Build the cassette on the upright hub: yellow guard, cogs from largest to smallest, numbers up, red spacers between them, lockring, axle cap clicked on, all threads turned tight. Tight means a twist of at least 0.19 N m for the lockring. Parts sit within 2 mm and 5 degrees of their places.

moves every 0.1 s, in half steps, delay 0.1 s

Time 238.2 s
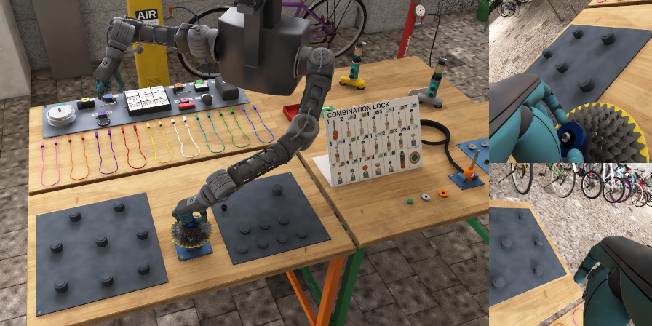C541 R381729605500600500440500420038t515511614i515583614m506544574r490540566e376716706 L456796514499600500600501495021t518478607i517429607m506455563r490457556e548740566

hold
L500500500
hold
hold
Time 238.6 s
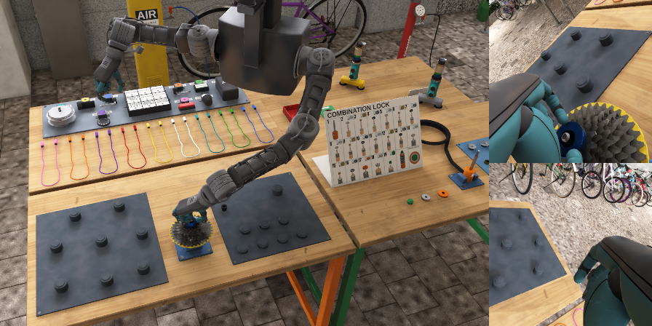C541 R381729605500600500440500420038t515511614i515583614m506544574r490540566e376716706 L456796514500600500600500494021t517478607i518429607m506455563r490457556e548740566

hold
L498502499t499493498i501507498
L499504497500496500500t500498499i500502499
L499504497500472500500t500501500i500499500
L499502497500442500500t499503500i499496500
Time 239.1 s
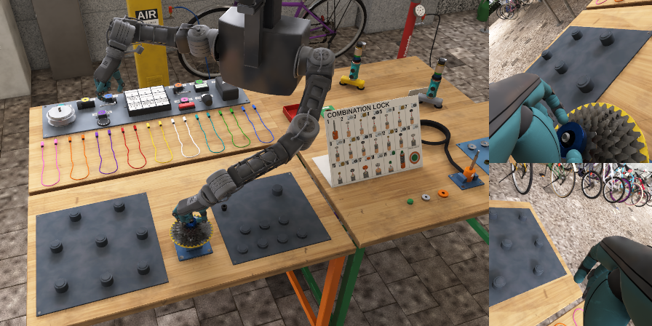C541 R381729605500600500440500420038t515511614i515583614m506544574r490540566e376716706 L456796514500600500600500502022t517478607i518429607m506455563r490457556e550740566

L500502500500426500500t498504500
L499502502502424501500i500497500e535514498
L498500499501422503500t501501500i500499500m500501503r500501503
L498500499501418503500t501500500m500502507r500502506
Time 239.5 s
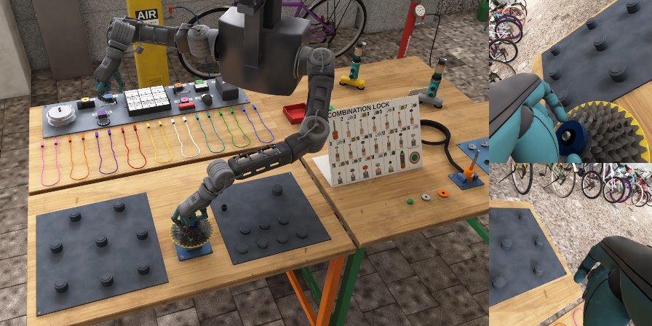C541 R381729605500600500440500420038t515511614i515583614m506544574r490540566e376716706 L456797514500600500585500553027t515482607i517425607m506455564r490458556e558742565

L501496498499416502500m500502507r500503506
L500498500500410500500i499499500m500500506r500501506
L498500499500404500500m500500504r500500504
L498502499500400500500m500500503r500500503
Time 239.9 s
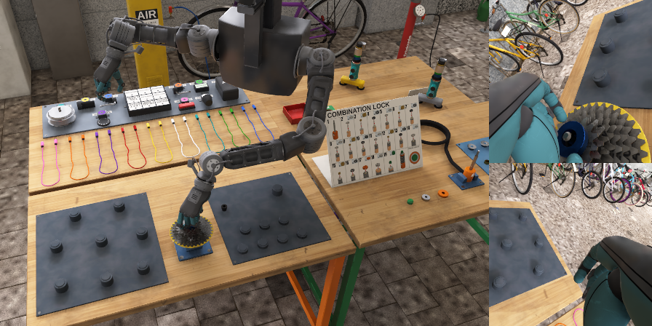C541 R381729605500600500440500420038t515511614i515583614m506544574r490540566e376716706 L456797513500600500537500593027t516482607i516424607m506456572r490460564e551743566

L500500500500398500500e411492528
L502500501500402500500t501489500i501510501m500500501
L502500501501410498500t500498500i500502500e397468541
L502502501501420498500t500497499i500502499m500500498r500499498e393456548
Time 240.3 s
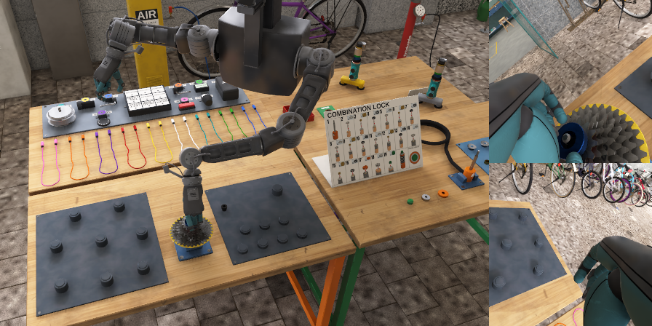C541 R381729605500600500440500420038t515511614i515583614m506544574r490540566e376716706 L456797513500600500469500595021t515479607i517428608m506457574r490460566e533740573

L503500499500444500500t501497498i500501498m500500497r500500497
L502498501500476500500t502494499i501504499m500500497r500500497
L503500499501518498500m500500497r500500497
L501500498501554498500m500500497
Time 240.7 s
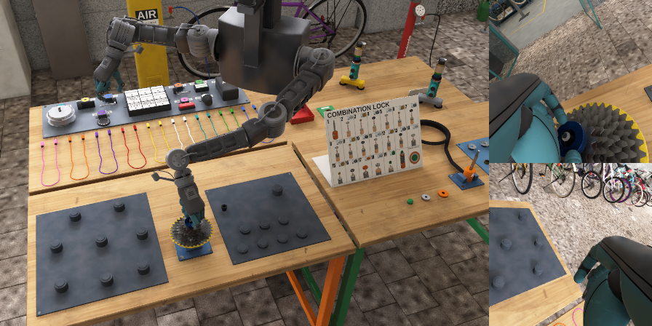C541 R381729605500600500440500420038t515511614i515583614m506544574r490540566e376716706 L456796513500600500452500587020t517478606i517429607m506457570r490460562e525736576

L502502496500574500500t500496499r500499498
L501502498500588500500t499495498
L501502498500598500500t499494498i500503499m500499499r500499499
L501502498500602500500t499493498i500504499
